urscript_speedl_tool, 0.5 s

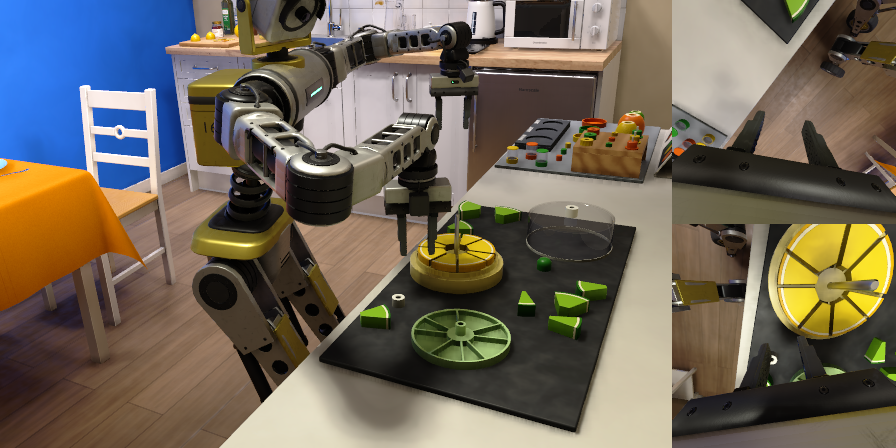R 120 498 1057, 1 100 0, 100 -1 -1, 38. L 265 416 1580, -1 100 0, -100 -1 4, 53. Base. Camera 1411, -2 39 92, 100 5 0

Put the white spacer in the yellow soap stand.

speedl(in_tool([-0.101, -0.064, 0.051, 0.00, 0.00, 0.47]), a=5) # right
rq_move(168) # right
speedl(in_tool([0.000, 0.000, 0.000, 0.00, 0.00, 0.00]), a=5) # left
rq_move(133) # left
set_base([0.000, 0.000, 0.000])
